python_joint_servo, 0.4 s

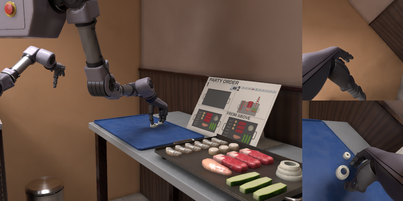R joints 16 2 69 -16 -52 30, 570 -324 888, 0 0 -100, 91 -41 0, 53, tips 15 13 124, 24 81 125, 5 81 125, -11 40 66, -27 38 60. L joints -3 2 125 157 62 -166, 514 236 1088, 39 28 -88, -86 -23 -45, 96, tips 15 12 123, 26 -105 124, 5 -106 125, -16 -106 122, -40 -102 103. Torso joints 622. Base. Camera -855 -803 1261, 93 33 -17, 34 -94 0
right.servo_j([0.275, 0.026, 1.206, -0.286, -0.902, 0.531])
right.gripper.move(0.053)
right.move_thumb(0.015, 0.013, 0.124)
right.move_index(0.024, 0.081, 0.125)
right.move_middle(0.005, 0.081, 0.125)
right.move_ring(-0.011, 0.040, 0.066)
right.move_little(-0.027, 0.038, 0.060)
left.servo_j([-0.053, 0.033, 2.182, 2.738, 1.081, -2.896])
left.gripper.move(0.096)
left.move_thumb(0.015, 0.012, 0.123)
left.move_index(0.026, -0.105, 0.124)
left.move_middle(0.005, -0.106, 0.125)
left.move_ring(-0.016, -0.106, 0.122)
left.move_little(-0.040, -0.102, 0.103)
torso.move(0.622)
base.move(0.000, 0.000, 0.000)

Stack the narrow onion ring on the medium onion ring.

right.servo_j([0.294, 0.000, 1.161, -0.329, -0.883, 0.563])
right.gripper.move(0.052)
right.move_thumb(0.015, 0.014, 0.124)
right.move_index(0.024, 0.080, 0.125)
right.move_middle(0.005, 0.080, 0.125)
right.move_ring(-0.011, 0.040, 0.065)
right.move_little(-0.027, 0.037, 0.059)
left.servo_j([-0.052, 0.035, 2.181, 2.739, 1.082, -2.895])
